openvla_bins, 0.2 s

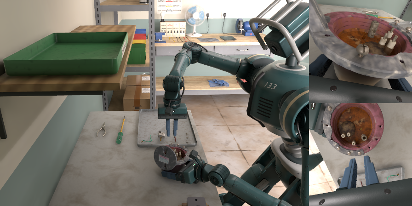R 69 120 1135, 0 92 39, -100 1 -2, 16. L 74 259 1126, -73 3 68, 64 -32 70, 97. Base. Camera 703, -1 -92 -39

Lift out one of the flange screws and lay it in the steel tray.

129 135 130 128 128 128 36 128 128 128 128 128 128 203 128 128 128
